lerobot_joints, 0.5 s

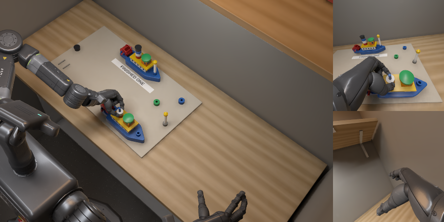R joints 16 51 67 135 66 -91 69, 327 -473 405, 86 38 -33, 49 -80 34, 96, tips 15 -12 123, 21 106 124, 4 106 125, -13 107 122, -28 104 102. L joints 106 46 -112 132 39 -63 128, 446 79 104, 13 -47 -87, -97 -26 0, 13, tips 15 -26 124, 15 -63 125, 7 -45 62, -10 -43 56, -22 -41 51. Torso joints 251. Base. Camera -60 -574 1405, 41 33 -85, 67 -74 3
{"right_j1.pos": 16.3, "right_j2.pos": 50.6, "right_j3.pos": 67.3, "right_j4.pos": 134.5, "right_j5.pos": 65.6, "right_j6.pos": -90.7, "right_j7.pos": 69.3, "right_grip.pos": 100, "right_thumb_x.pos": 14.9, "right_thumb_y.pos": -12.0, "right_thumb_z.pos": 123.1, "right_index_x.pos": 21.1, "right_index_y.pos": 105.6, "right_index_z.pos": 124.2, "right_middle_x.pos": 3.9, "right_middle_y.pos": 106.3, "right_middle_z.pos": 125.3, "right_ring_x.pos": -12.5, "right_ring_y.pos": 106.7, "right_ring_z.pos": 121.6, "right_little_x.pos": -28.1, "right_little_y.pos": 104.4, "right_little_z.pos": 102.2, "left_j1.pos": 105.6, "left_j2.pos": 46.0, "left_j3.pos": -111.7, "left_j4.pos": 131.6, "left_j5.pos": 39.0, "left_j6.pos": -62.6, "left_j7.pos": 128.0, "left_grip.pos": 13, "left_thumb_x.pos": 15.1, "left_thumb_y.pos": -26.3, "left_thumb_z.pos": 124.1, "left_index_x.pos": 15.2, "left_index_y.pos": -63.3, "left_index_z.pos": 125.2, "left_middle_x.pos": 6.9, "left_middle_y.pos": -45.3, "left_middle_z.pos": 62.5, "left_ring_x.pos": -10.0, "left_ring_y.pos": -42.7, "left_ring_z.pos": 55.8, "left_little_x.pos": -21.7, "left_little_y.pos": -41.4, "left_little_z.pos": 51.2, "t1.pos": 251.3, "forward.pos": 0.0, "left.pos": 0.0, "turn_left.pos": 0.0}

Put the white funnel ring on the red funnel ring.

{"right_j1.pos": 16.4, "right_j2.pos": 50.6, "right_j3.pos": 67.4, "right_j4.pos": 134.5, "right_j5.pos": 65.7, "right_j6.pos": -90.7, "right_j7.pos": 69.3, "right_grip.pos": 100, "right_thumb_x.pos": 14.9, "right_thumb_y.pos": -12.0, "right_thumb_z.pos": 123.1, "right_index_x.pos": 21.1, "right_index_y.pos": 105.6, "right_index_z.pos": 124.3, "right_middle_x.pos": 3.9, "right_middle_y.pos": 106.3, "right_middle_z.pos": 125.3, "right_ring_x.pos": -12.6, "right_ring_y.pos": 106.7, "right_ring_z.pos": 121.6, "right_little_x.pos": -28.2, "right_little_y.pos": 104.3, "right_little_z.pos": 102.2, "left_j1.pos": 106.6, "left_j2.pos": 46.1, "left_j3.pos": -111.0, "left_j4.pos": 131.7, "left_j5.pos": 40.7, "left_j6.pos": -62.8, "left_j7.pos": 127.2, "left_grip.pos": 23, "left_thumb_x.pos": 15.0, "left_thumb_y.pos": -18.7, "left_thumb_z.pos": 124.3, "left_index_x.pos": 15.1, "left_index_y.pos": -71.5, "left_index_z.pos": 125.4, "left_middle_x.pos": 6.9, "left_middle_y.pos": -44.8, "left_middle_z.pos": 64.5, "left_ring_x.pos": -10.0, "left_ring_y.pos": -42.8, "left_ring_z.pos": 57.3, "left_little_x.pos": -21.3, "left_little_y.pos": -41.4, "left_little_z.pos": 51.2, "t1.pos": 251.2, "forward.pos": 0.1, "left.pos": 0.1, "turn_left.pos": 0.0}
